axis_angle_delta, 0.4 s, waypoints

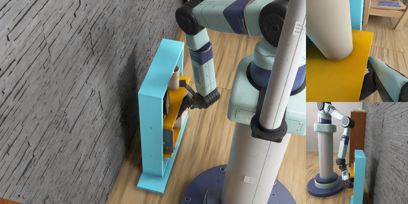R 305 332 237, -20 52 -83, 97 1 -23, 96, tips 17 -16 122, 21 102 125, 4 101 125, -12 101 122, -27 96 107. Camera -894 64 1608, 65 21 -73, 29 -96 -2

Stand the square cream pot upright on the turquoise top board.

position: 0.0 -2.0 0.1; rotation: -0.47 -0.48 0.74 0.8; gripper: 8.7; thumb: -0.3 1.2 0.2; index: -0.1 -0.7 0.2; middle: 0.0 -0.7 0.0; ring: 0.1 -0.2 0.1
